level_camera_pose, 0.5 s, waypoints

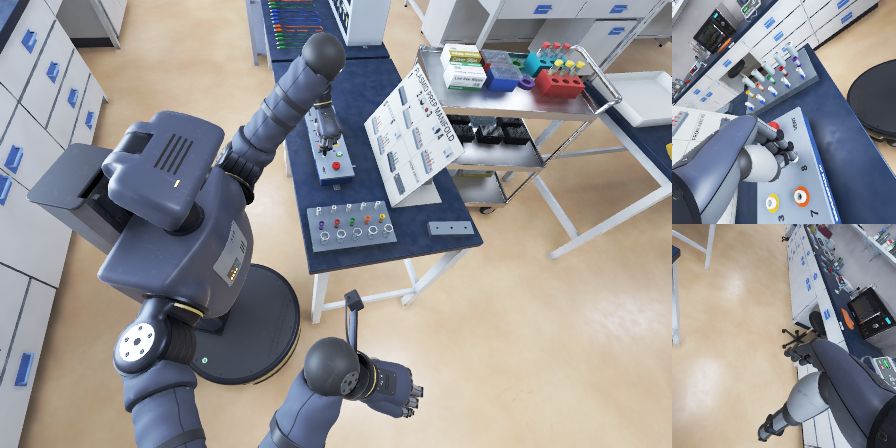R 141 629 35, 0 100 0, 98 0 -18, 96, tips 15 -12 123, 21 106 124, 4 106 125, -13 107 122, -28 104 102. L 30 780 768, 1 100 1, -40 -1 91, 0, tips 17 -54 119, 26 -50 124, 6 -47 124, -10 -42 59, -22 -41 53. Base. Camera 1663, 8 86 51, 100 -9 0
R535657259500600500598500482096t500500500i500500500m500500500r500500500l500500500 L508695442501600501460499591000t500500500i500500500m500500500r500500500l500500500 B500500500

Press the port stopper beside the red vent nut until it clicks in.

R536657259500600500598500482096 L508697441500600500459500591000t502480489i494511495m498513493r500499497l500499498
